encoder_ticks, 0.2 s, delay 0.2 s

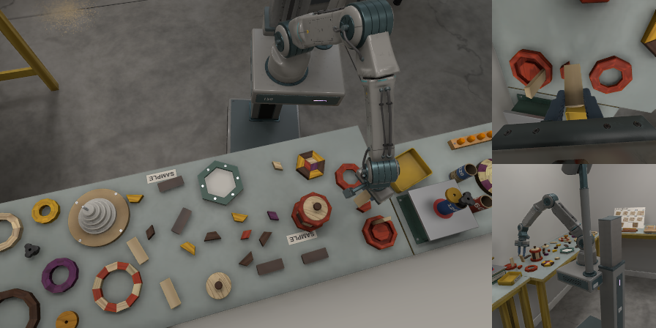R joints -22 34 -4 97 24 48 -117, 558 234 115, -2 27 -96, -87 -48 -12, 31. Torso joints 545. Base. Camera 857 -223 1097, -37 6 -93, 0 100 6
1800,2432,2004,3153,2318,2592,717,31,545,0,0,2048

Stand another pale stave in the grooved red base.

1970,2644,2095,2833,2489,2829,734,18,545,0,0,2048
